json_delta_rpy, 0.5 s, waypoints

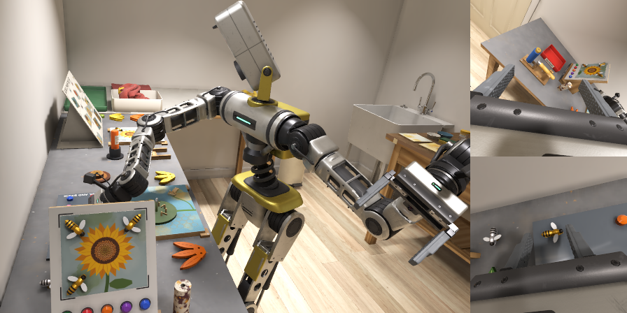R 650 -21 58, 74 -21 -64, -28 -96 0, 57. L 300 618 351, 85 -10 -51, 14 -90 41, 110. Base. Camera 826 822 660, -59 -70 -39, -79 60 12

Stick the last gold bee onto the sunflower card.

{"right": {"position": {"x": 19.1, "y": -8.9, "z": -32.8}, "rotation": {"roll": 0.3, "pitch": 0.4, "yaw": -1.0}}, "left": {"position": {"x": -0.2, "y": 0.0, "z": 0.2}}}
